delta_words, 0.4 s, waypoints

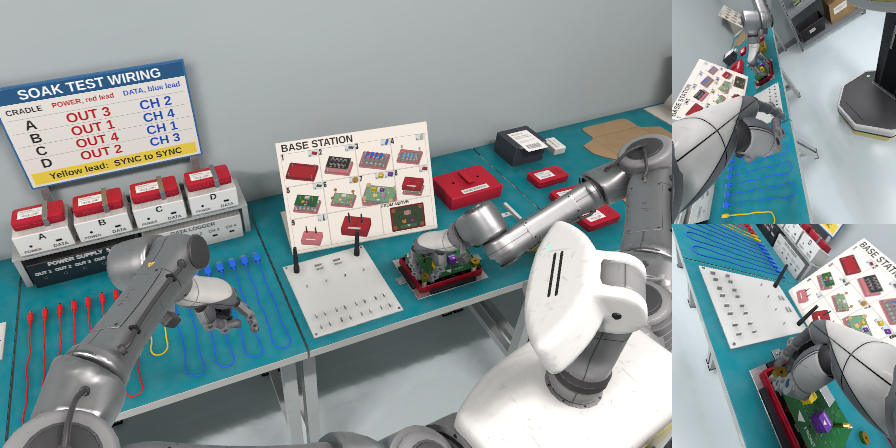R 209 946 922, 1 100 -1, -85 1 53, 13, tips 16 36 134, 26 65 135, 7 65 135, -11 47 60. L -224 767 598, -12 99 -8, -80 -14 -59, 0, tips 27 -85 102, 31 -119 131, 6 -44 70, -11 -41 63. Base. Camera 998, -1 65 76, 100 1 0

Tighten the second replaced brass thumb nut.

R left 1 away 1 cw 47 close 13t500517495i498491497m500493497r500499500 L right 0t500500500i500500500m501500499r500501501 B500500500
